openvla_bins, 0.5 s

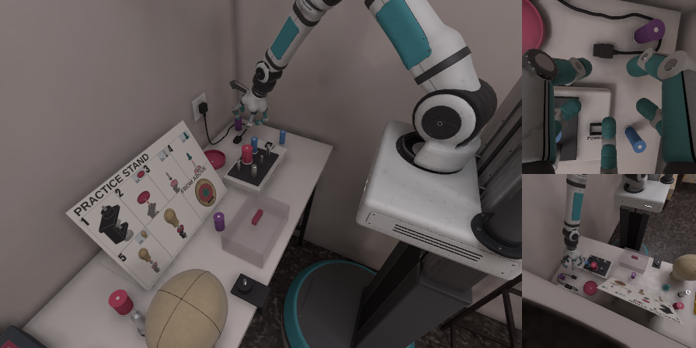R -52 -229 1110, -31 43 85, 92 -8 37, 65, tips 0 -41 146, 40 -13 146, 24 32 146, -24 33 146, -39 -13 146. Base. Camera 772, 3 -71 -70

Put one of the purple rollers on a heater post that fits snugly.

101 92 199 122 144 161 106 128 128 128 128 128 128 128 128 128 128 128 128 128 128 128 128 128 128
